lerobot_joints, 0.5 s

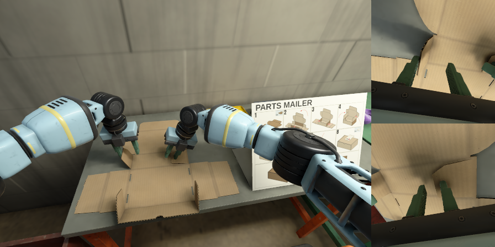R joints 94 14 -80 57 89 -67 41, 617 -35 29, 2 40 -92, -5 -91 -40, 27. L joints 104 17 -89 58 87 -81 38, 625 121 71, -1 -8 -100, -5 -100 8, 52. Torso joints 433. Base. Head -10 40. Camera 182 -15 553, 76 -13 -64, -17 -98 0
{"right_j1.pos": 94.4, "right_j2.pos": 13.7, "right_j3.pos": -80.5, "right_j4.pos": 56.7, "right_j5.pos": 89.4, "right_j6.pos": -67.2, "right_j7.pos": 41.0, "right_grip.pos": 25, "left_j1.pos": 104.3, "left_j2.pos": 16.6, "left_j3.pos": -88.7, "left_j4.pos": 57.9, "left_j5.pos": 86.9, "left_j6.pos": -81.2, "left_j7.pos": 38.2, "left_grip.pos": 47, "t1.pos": 432.7, "forward.pos": 0.0, "left.pos": 0.0, "turn_left.pos": 0.0, "pan.pos": -10.0, "tilt.pos": 40.0}

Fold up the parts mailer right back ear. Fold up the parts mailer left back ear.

{"right_j1.pos": 94.0, "right_j2.pos": 13.3, "right_j3.pos": -80.6, "right_j4.pos": 55.8, "right_j5.pos": 89.5, "right_j6.pos": -66.9, "right_j7.pos": 40.5, "right_grip.pos": 26, "left_j1.pos": 99.5, "left_j2.pos": 16.3, "left_j3.pos": -82.8, "left_j4.pos": 56.1, "left_j5.pos": 90.9, "left_j6.pos": -75.1, "left_j7.pos": 34.1, "left_grip.pos": 26, "t1.pos": 432.2, "forward.pos": 0.0, "left.pos": 0.1, "turn_left.pos": 0.0, "pan.pos": -9.9, "tilt.pos": 40.0}
